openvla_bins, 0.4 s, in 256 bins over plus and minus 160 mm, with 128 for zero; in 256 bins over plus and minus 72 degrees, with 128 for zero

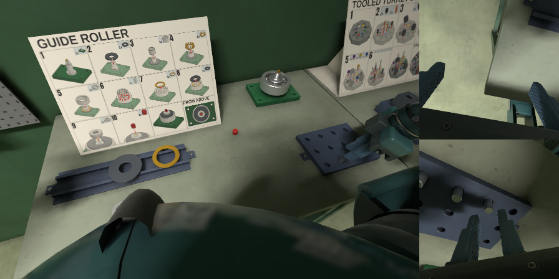R 362 30 497, -25 47 85, -52 67 -52, 24. L -416 138 301, 0 62 78, 96 -23 18, 110. Base. Head -17 52. Camera 467, 0 -62 -78

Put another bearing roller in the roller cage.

128 136 138 128 128 128 55 128 128 128 128 128 128 255 128 128 128 128 128
